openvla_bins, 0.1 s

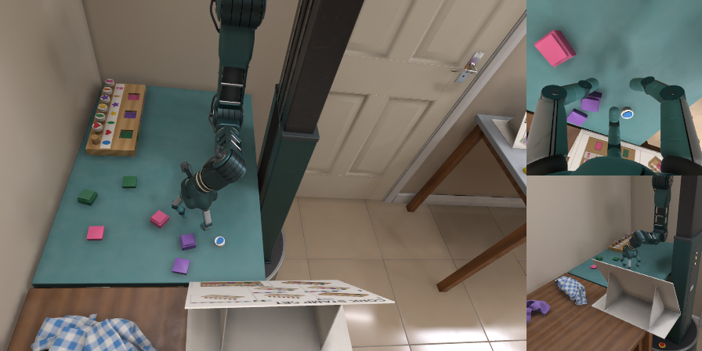R -190 115 994, -18 62 77, 98 8 16, 55, tips 0 -36 152, 31 18 152, -31 18 152. Base. Camera 919, 16 -62 -77

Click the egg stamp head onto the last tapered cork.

140 139 125 129 124 122 95 128 128 128 128 128 128 128 128 128 128 128 128
